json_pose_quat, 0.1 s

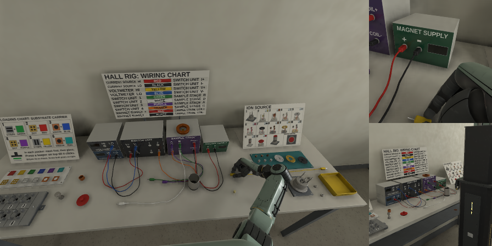R 367 526 18, -50 -1 -87, 0 100 -1, 0, tips 21 43 148, 22 69 150, 8 52 84, -13 49 75. Base. Head 86 42. Camera 36 83 840, 5 74 -67, 100 -7 0
{"arm": {"position": [0.367, 0.526, 0.018], "rotation": [0.259, -0.001, -0.966, 0.007], "gripper": 0.000, "thumb": [0.021, 0.043, 0.148], "index": [0.022, 0.069, 0.150], "middle": [0.008, 0.052, 0.084], "ring": [-0.013, 0.049, 0.075]}, "base": [0.000, 0.000, 0.000], "head": [1.499, 0.732]}

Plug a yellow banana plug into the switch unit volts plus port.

{"arm": {"position": [0.367, 0.527, 0.029], "rotation": [0.259, -0.005, -0.966, 0.006], "thumb": [0.021, 0.061, 0.142], "index": [0.024, 0.052, 0.143], "middle": [0.008, 0.052, 0.080], "ring": [-0.013, 0.049, 0.072]}}
